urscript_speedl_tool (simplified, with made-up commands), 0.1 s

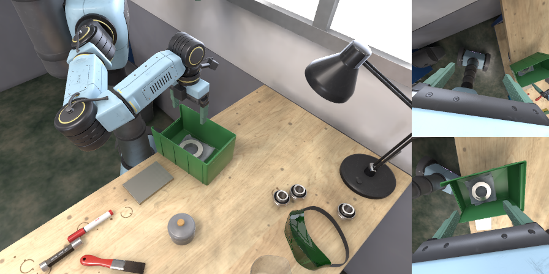R -51 601 624, -2 100 0, 78 1 -63, 98. L -35 406 1015, 0 100 0, 15 0 -99, 110. Camera 804, 0 76 66, 100 0 0

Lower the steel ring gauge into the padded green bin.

halt
